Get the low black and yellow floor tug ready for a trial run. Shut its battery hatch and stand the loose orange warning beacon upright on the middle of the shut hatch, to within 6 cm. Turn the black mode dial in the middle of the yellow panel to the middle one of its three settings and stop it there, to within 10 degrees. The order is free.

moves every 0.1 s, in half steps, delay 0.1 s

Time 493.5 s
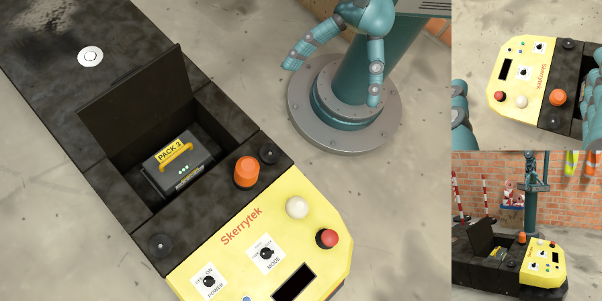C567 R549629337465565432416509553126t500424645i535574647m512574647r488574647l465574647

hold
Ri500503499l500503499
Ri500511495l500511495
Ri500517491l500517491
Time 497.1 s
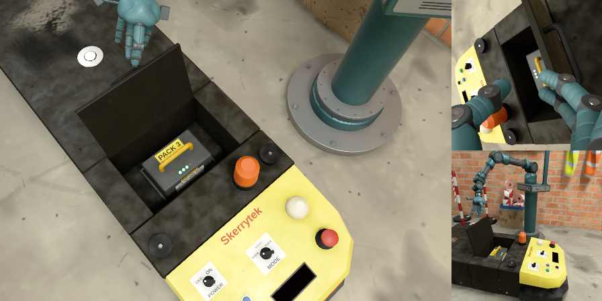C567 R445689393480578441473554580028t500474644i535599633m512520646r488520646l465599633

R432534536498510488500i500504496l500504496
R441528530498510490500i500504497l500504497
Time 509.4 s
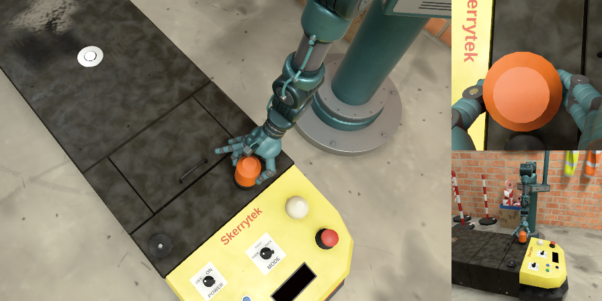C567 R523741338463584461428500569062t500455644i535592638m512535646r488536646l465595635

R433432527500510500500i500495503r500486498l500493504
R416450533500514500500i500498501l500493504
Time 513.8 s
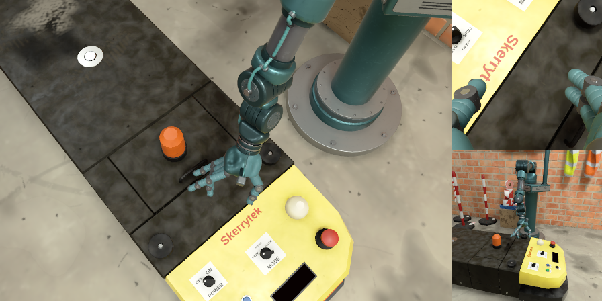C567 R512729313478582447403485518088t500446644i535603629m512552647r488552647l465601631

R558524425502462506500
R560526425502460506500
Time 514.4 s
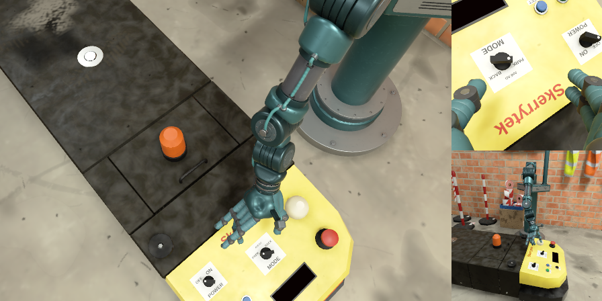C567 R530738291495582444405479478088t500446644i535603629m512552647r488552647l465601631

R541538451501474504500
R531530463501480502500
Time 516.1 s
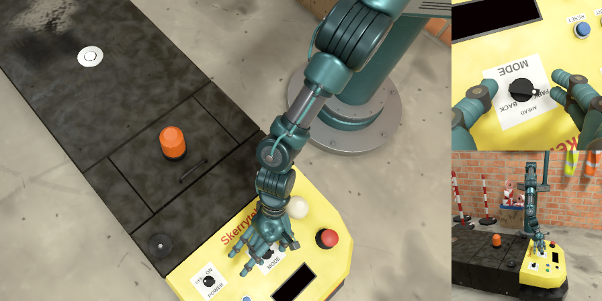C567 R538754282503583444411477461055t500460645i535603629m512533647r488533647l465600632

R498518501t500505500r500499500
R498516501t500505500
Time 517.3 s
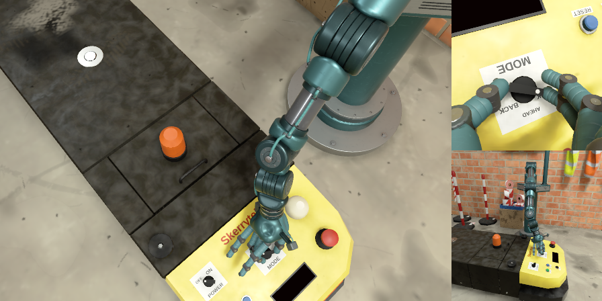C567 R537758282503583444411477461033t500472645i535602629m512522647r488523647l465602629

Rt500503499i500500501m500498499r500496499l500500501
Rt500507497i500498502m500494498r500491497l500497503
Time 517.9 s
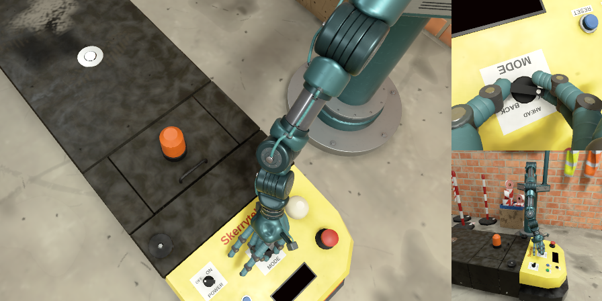C567 R538758282502583444410477463026t500474644i535598633m512512644r488523647l465597633

R499498498499536498500i500494505r500485496l500493505
R499498498500536500500t500515495i500493505m500497499r500484495l500493505
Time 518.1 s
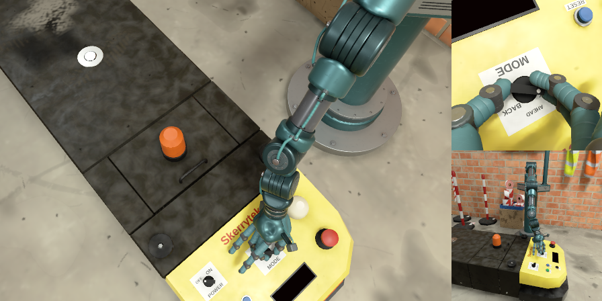C567 R538758282496583444406478474024t500474644i535595635m512510644r488523647l465594636

R499498498500536500500l500493504
R499500498500538500500l500493504
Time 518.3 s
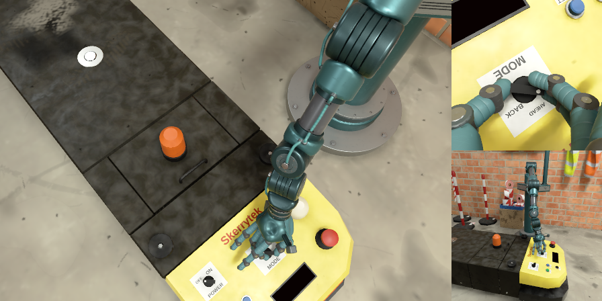C567 R538758282489583445404477485024t500474644i535591639m512509643r488523647l465590639

R499498498499540498500i500497502l500494503
R499498498499540498500i500496502l500494503
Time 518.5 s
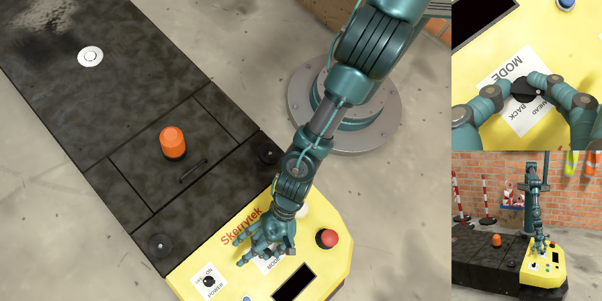C567 R538758282482583447403478498023t500474644i535589640m512508643r488523647l465586641

R499498498500538500500l500494503
R499498498500538500500
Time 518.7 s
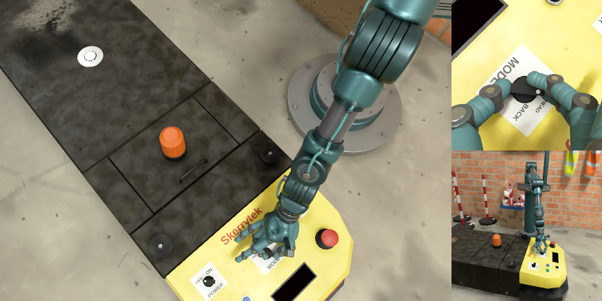C567 R537758282476583449403478511023t500474644i535586641m512508643r488523647l465583643

R499498498500538500500i500497502l500496502
R499498498499538498500i500496502
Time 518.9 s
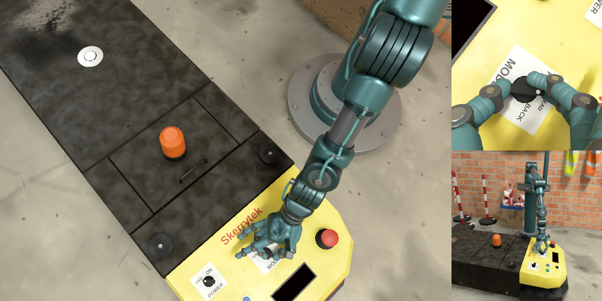C567 R537758282469583453405478524023t500474644i535585642m512508643r488523647l465580644

R499500498499538498500
R498500501499538498500
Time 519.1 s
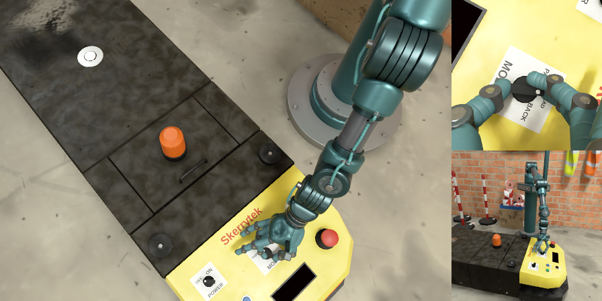C567 R537758282464583457409479536023t500474644i535582643m512508643r488523647l465578645

R500500500500536500500
R500500500500532500500i500498501r500485496
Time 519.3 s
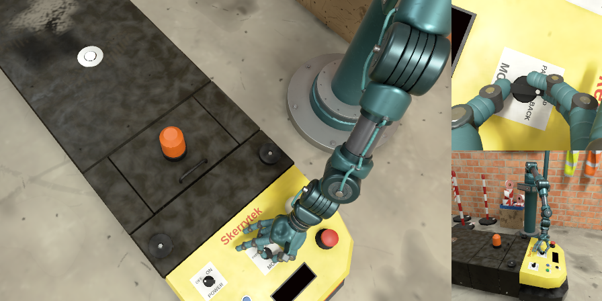C567 R537758282459583462414479547023t500474644i535581644m512508643r488523646l465578645

R498500501500526500500
R498500501500518500500
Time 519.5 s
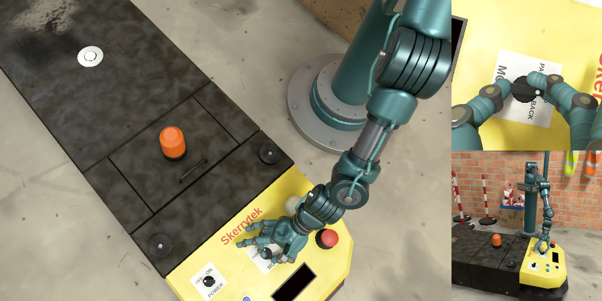C567 R537758282455583466420479556023t500474644i535580644m512508643r488523646l465578645

hold
hold
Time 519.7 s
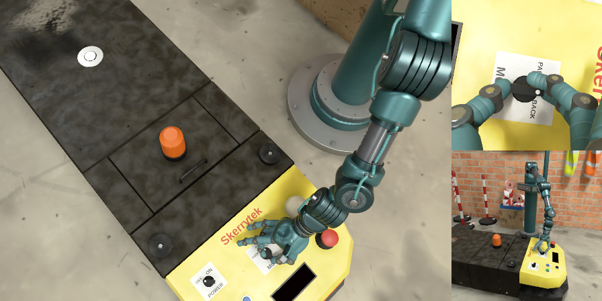C567 R537758282453583469423479560023t500474644i535579645m512508643r488523647l465578645

hold
R498498501t500508498r500492498
Rt500499500r500499500
R498496501499500498500m500501500r500501500
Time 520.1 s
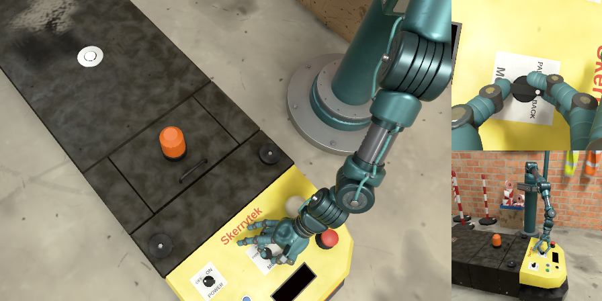C567 R537758282453583469423479561023t500474644i535579645m512508643r488523647l465578645

R498496501
R500496500t500500499m500502500r500501500
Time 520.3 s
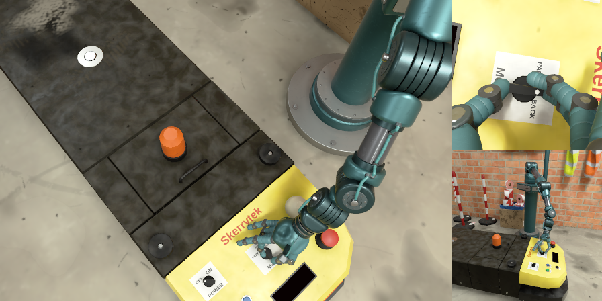C567 R537757282453583469423479561026t500472645i535579645m512508643r488524647l465578645

R502494499m500502500r500501500
R502474499t500496500i500502499m500506501r500505500l500502499
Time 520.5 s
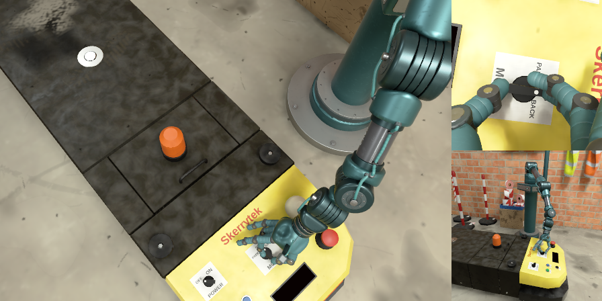C567 R537757282453583469423479561027t500471645i535579645m512509643r488524647l465578645

R504452499t500491500i500512493m500516503r500508500l500513493
R507428502t500488500i500517490m500522503r500511500l500514492
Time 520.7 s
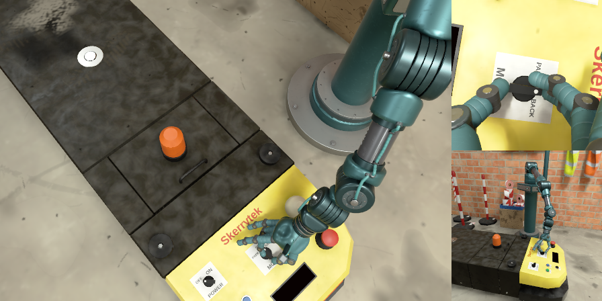C567 R537755282453583469423479561029t500471644i535579645m512510643r488525647l465578645

R510416509499498498500t500487500i500517489m500523503r500511500l500514492
R511408519497496497500t500487500i500511492m500520501r500512500l500513491
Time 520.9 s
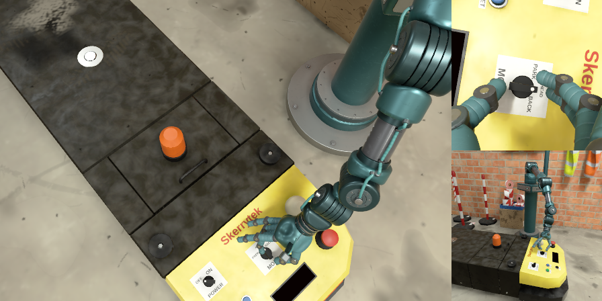C567 R538749282453583469423480561042t500466644i535588640m512522645r488531647l465587641

R515412529496494495500t500487500i500506495m500516501r500512500l500511492
R516416537495494493500t500487500m500514500r500512500
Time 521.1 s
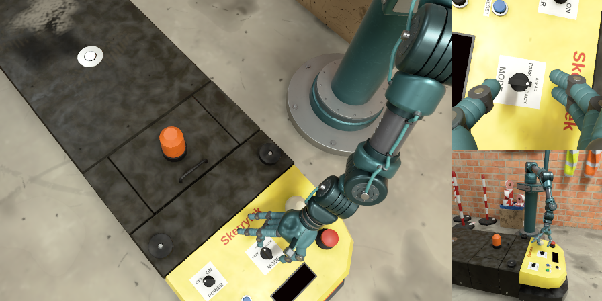C567 R539739284454583467422481560058t500460644i535597634m512534647r488538647l465595636

R515424541495494493500t500486500i500504497m500513500r500512500l500504496
R514438538496494495500t500486500i500504496m500513500r500512500l500503497
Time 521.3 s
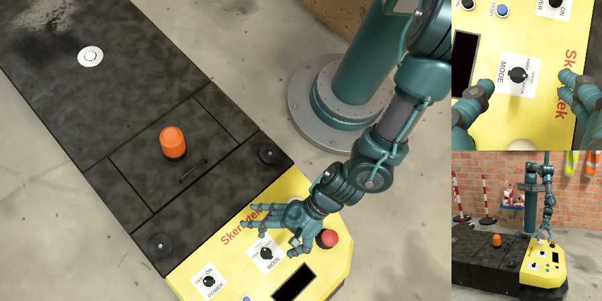C567 R541730287457583464421484558072t500453645i535598634m512543647r488545647l465600632

R513452529496496495500t500488500m500511500r500510500l500503497
R506474517499498496500t500492500i500503497l500503498
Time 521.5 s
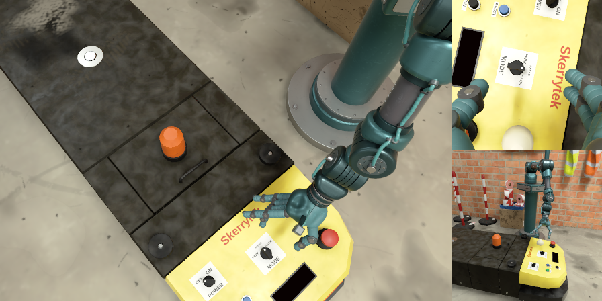C567 R542724291459583462419486557087t500446645i535600632m512551647r488552647l465599632

Rt500496499r500503499
Rt500499499l500503497
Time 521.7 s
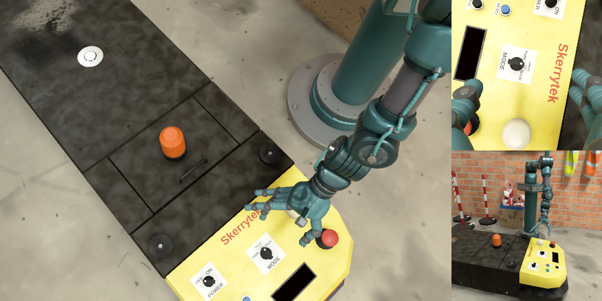C567 R543720293460583461418488557098t500441645i535601630m512556647r488557647l465600632

R500500500
Rt500499500
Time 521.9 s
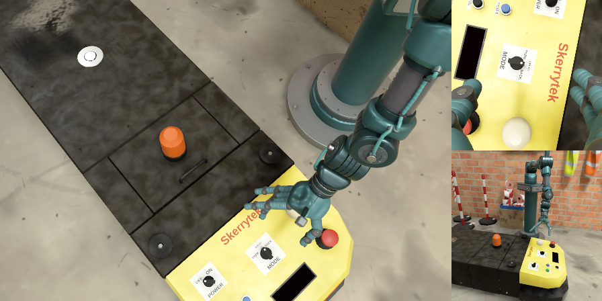C567 R543720293461583461418488556099t500441644i535602629m512557647r488558647l465601630

hold
hold
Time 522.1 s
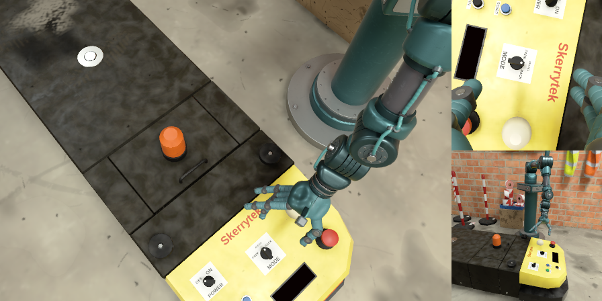C567 R543720293461583461418488556099t500441644i535602629m512557647r488558646l465602629

hold
hold
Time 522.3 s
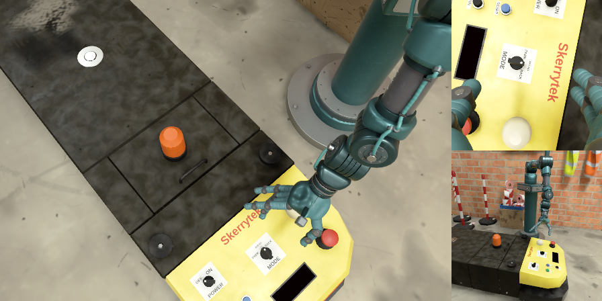C567 R543720293461583461418488556100t500440644i535602629m512557647r488558646l465603629

hold
hold
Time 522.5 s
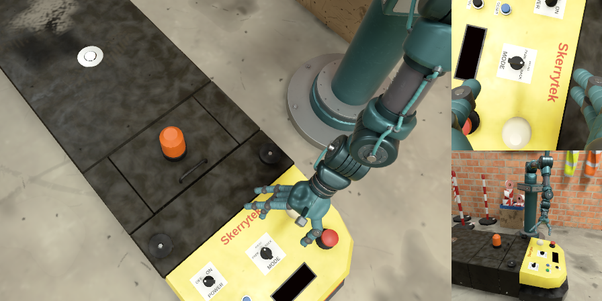C567 R543720293461583461418488556100t500440644i535602629m512557647r488558646l465603629

hold
hold
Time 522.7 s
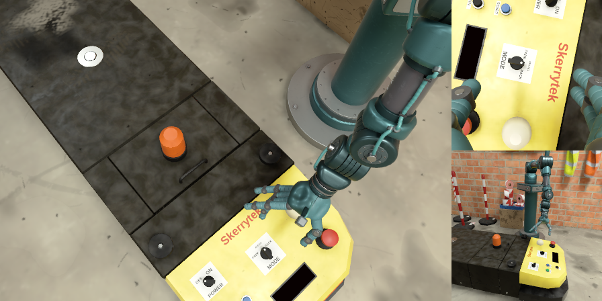C567 R543720293461583461418488556100t500439644i535602629m512557647r488558646l465603629

done
